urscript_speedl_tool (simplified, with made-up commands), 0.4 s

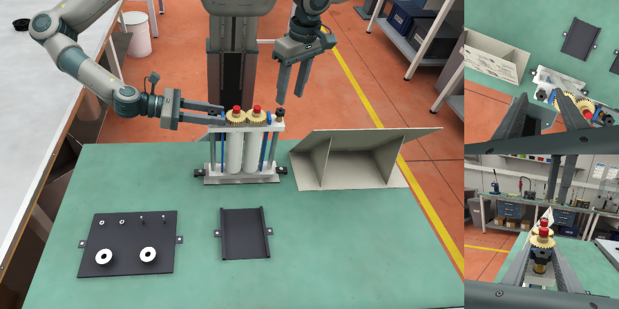R -15 565 666, 97 21 7, 7 0 -100, 41. L 173 478 654, 0 100 1, -83 1 -55, 54. Base. Camera 1602, 3 74 67, 100 -4 0

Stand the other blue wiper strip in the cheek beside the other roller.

right: speedl(in_tool([-0.001, 0.000, 0.001, 0.00, -0.01, 0.01]), a=5)
right: rq_move(148)
left: speedl(in_tool([0.012, -0.013, -0.002, 0.00, 0.00, 0.00]), a=5)
left: rq_move(148)
set_base([0.000, 0.000, 0.000])
